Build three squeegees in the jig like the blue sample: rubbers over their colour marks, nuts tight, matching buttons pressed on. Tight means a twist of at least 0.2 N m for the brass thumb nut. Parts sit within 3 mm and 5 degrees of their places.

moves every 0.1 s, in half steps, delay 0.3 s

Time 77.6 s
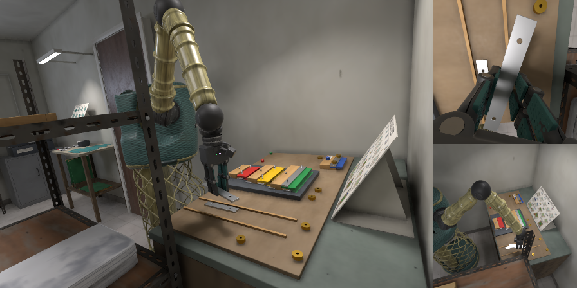C511 R501567429499600500408499461026e472407490

R579506590502550498500
R577508584504550498500
R580504592502550498500
R580498602500550500500
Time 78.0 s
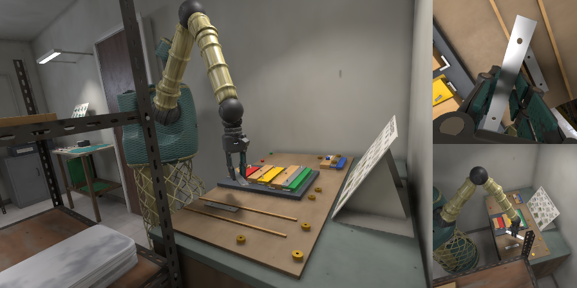C511 R518566449499600499400499494026e492407507

R581496606500550500500
R580496604500550498500
R573506590502546498500
R564522577502540500500
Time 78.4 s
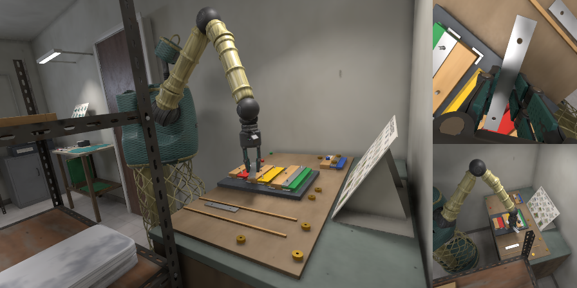C511 R536567470499600500405499532026e508409531

R549532556502530500500
R524538528
R507532507500504498500
hold
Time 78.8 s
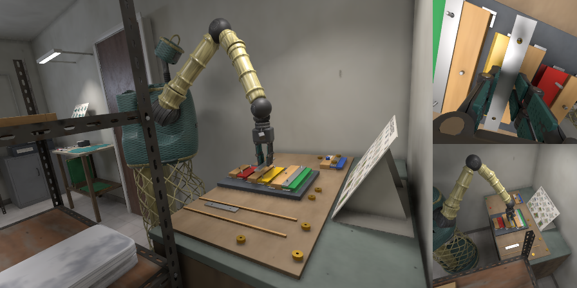C511 R550571487499600500419499559026e519415550

hold
hold
hold
hold
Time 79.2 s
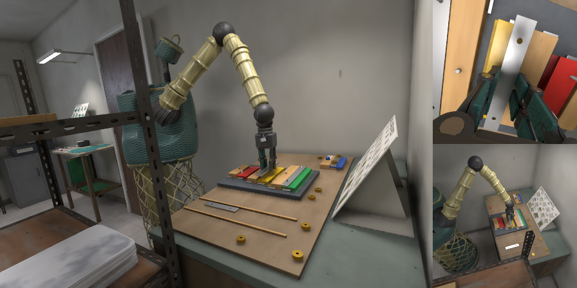C511 R551576488500600500420500561026e521417548

hold
R498500496
R498502494
hold
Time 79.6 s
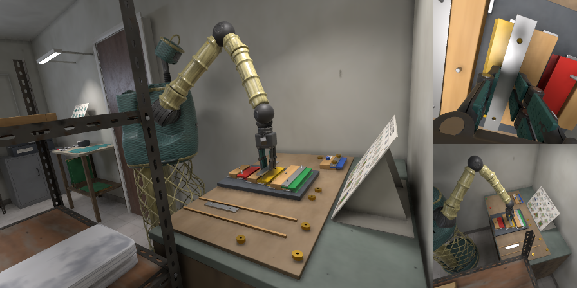C511 R551576488500600500420500560026e521417548

R500500498
hold
hold
R502498506
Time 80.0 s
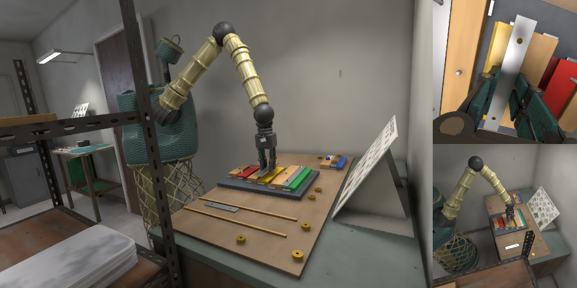C511 R550576487500600500420500560026e521418547

R505498512
R505498510
hold
hold
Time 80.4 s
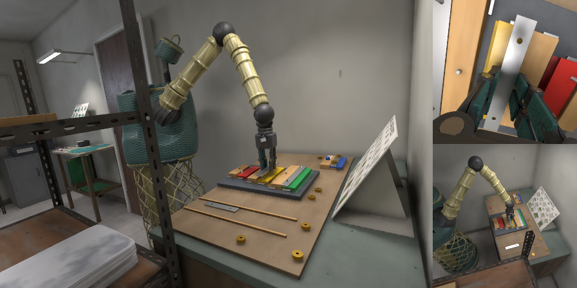C511 R551576488500600500420500560026e521418548

hold
hold
R502498502500502500500
R502500502
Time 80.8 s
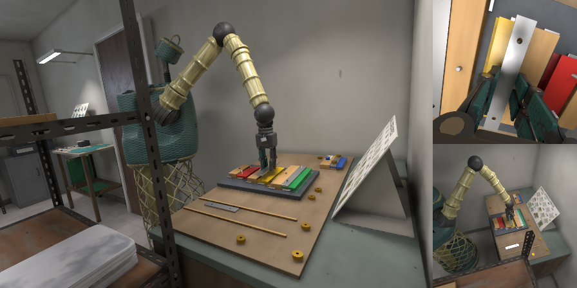C511 R551576488500600500420500560026e521418548

R502502502
R500504500
R500504500
R500506502
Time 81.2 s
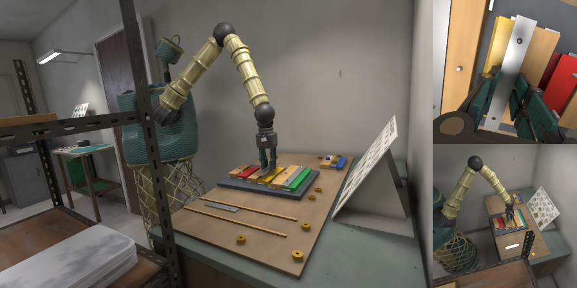C511 R552576488500600500421500561026e522418549

R500498500
hold
R500498502
hold
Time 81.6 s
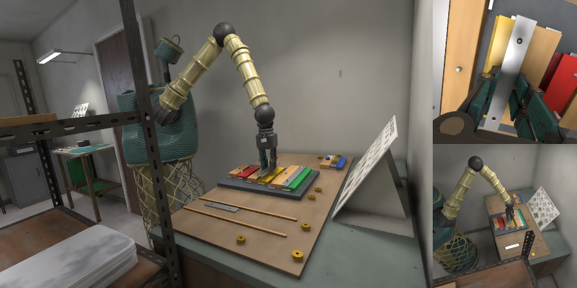C511 R552577488500600501421500561026e521418548

hold
hold
hold
R498496502
